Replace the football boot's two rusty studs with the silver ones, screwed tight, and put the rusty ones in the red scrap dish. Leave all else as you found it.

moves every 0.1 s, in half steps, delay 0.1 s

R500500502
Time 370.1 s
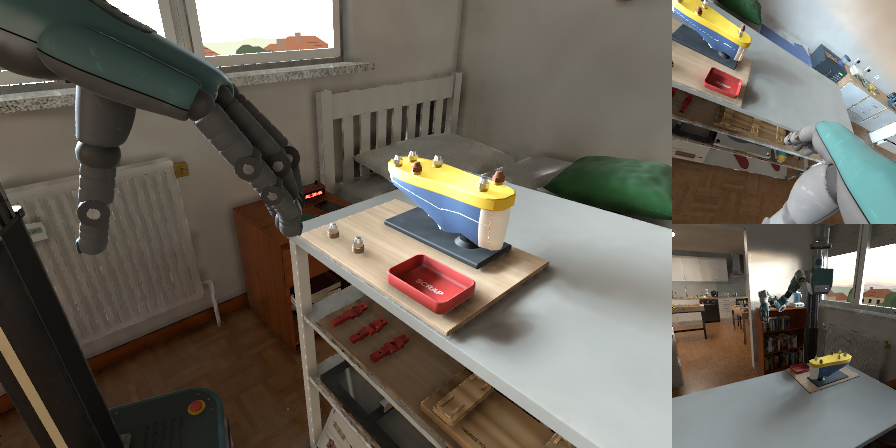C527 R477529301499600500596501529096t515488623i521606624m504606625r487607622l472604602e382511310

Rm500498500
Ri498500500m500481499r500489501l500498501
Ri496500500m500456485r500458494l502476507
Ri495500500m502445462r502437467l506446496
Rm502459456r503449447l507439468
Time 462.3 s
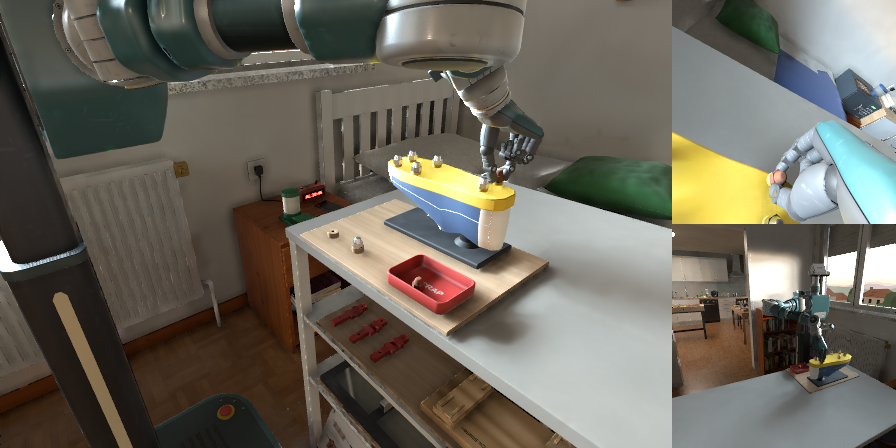C527 R573561405500600499591501541003t515534624i517561626m506544564r490541557l478541551e520496321

R496498501502426500500e489500484
R496498501502430500500m500501500r499501499
R496498501502432500500
R496498501502432500500
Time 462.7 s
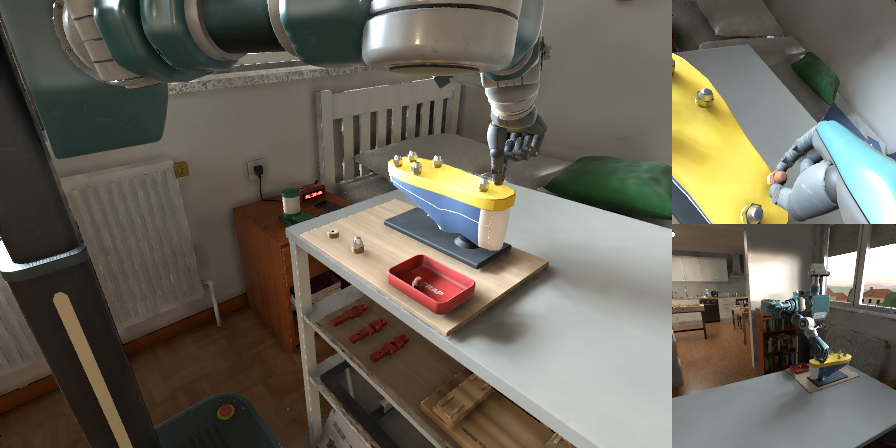C527 R573561405501600499555501584004t514534624i517561626m506545563r490542556l478542551e517497316

R498496502500432502500
R498496502500424502500
R495496503500412500500
R496498501502404500500
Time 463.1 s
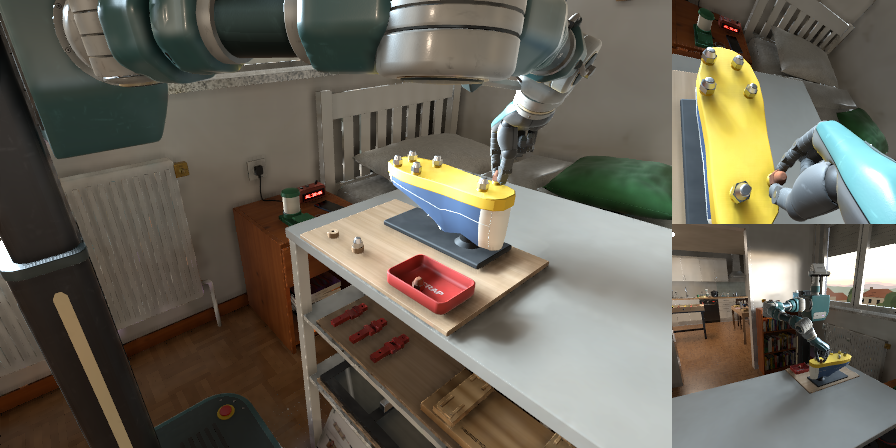C527 R574561405500600499503501600004t515534624i517561625m506545563r490542556l478542551e520499321

R496498501500396500500
R496498501500390500500e536534610
R494498501500388500500
R494500499498400500500t502510497i501489496e522502616
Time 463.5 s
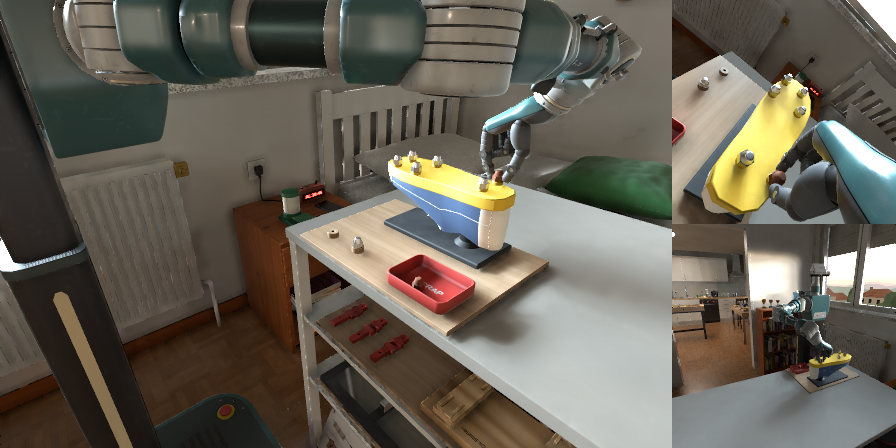C527 R573561406500600501431500572004t515533624i517560625m506545563r490542556l478542551e528504339

R494498499498428500500t500502500i500498500
R496496497498462500500t499500500i500502500
R496498497498502500500t499500500i500502500
R498498498498540500500t499499500i500502500
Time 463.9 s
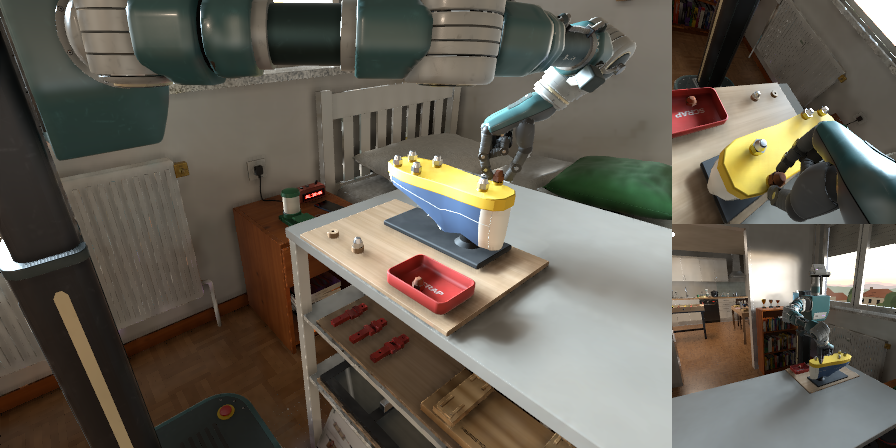C527 R573561406500600501407499536007t515531625i517562626m506545563r490542556l478542551e531504356

R498498498498576500500t500498499i500503500e489498425
R498498500498598500500t500495500i499505500m500499503r500499502l500499502
R496498499500608498500t500495500i499505500m500499506r500499504
R496498499502608498500i499503500l501498505e464488394
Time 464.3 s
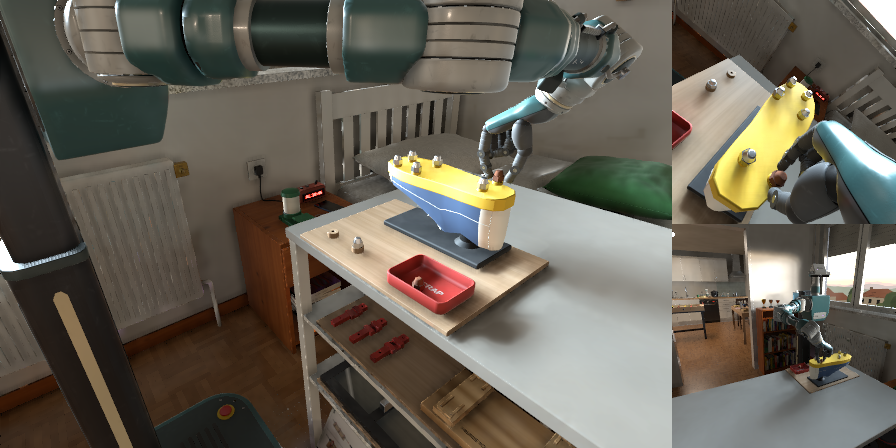C527 R573561406500600499442501582012t515528624i516566626m506545564r490542557l478541552e528504341

R496496499502604498500i499501500m500500506r500499506l500499503
R496496501502598500500m500500502l501498504
R496498501502588500500m500500502r500499505l501499503
R498498502502578498500m500500502r500500502l501499503
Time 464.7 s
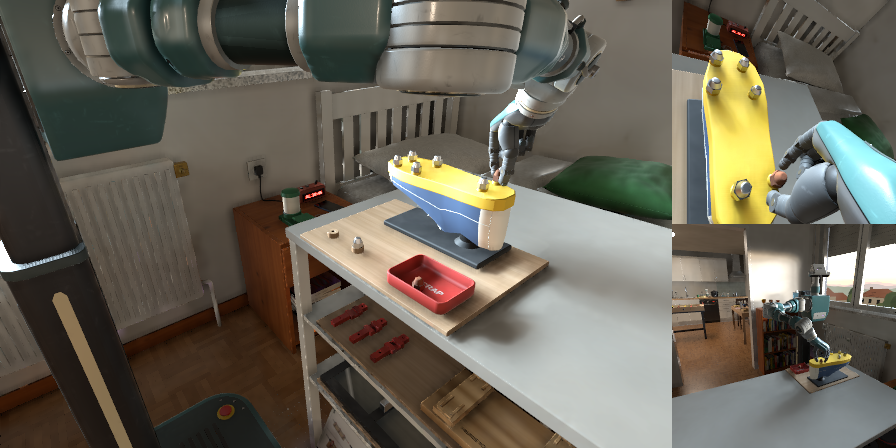C527 R573561405499600499514501599015t515526624i515568626m506544570r490540563l478539557e521501322

R496498501500572498500r500500502
R494498501500572500500m500500502l500500501
R496498501500572500500m500500502l500500501
R496500501500572500500
